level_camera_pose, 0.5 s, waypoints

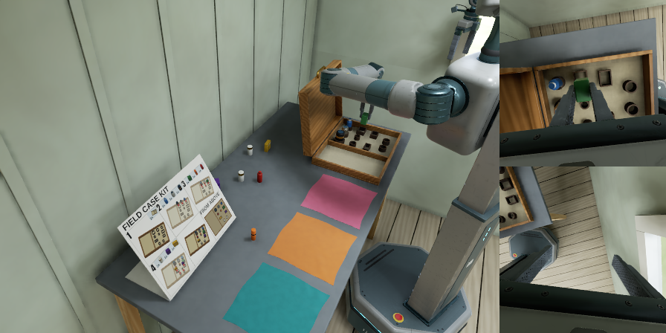R 1029 644 1762, 0 100 0, 81 0 59, 128. L 597 926 1647, 8 99 15, 86 1 -50, 29. Base. Camera 1045, 0 61 80, 100 0 0
R757661690500600500581500559128 L649732662508599515586501450029 B500500500

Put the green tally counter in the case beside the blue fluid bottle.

R757661690500600500581500558128 L651735665508598516586501449024
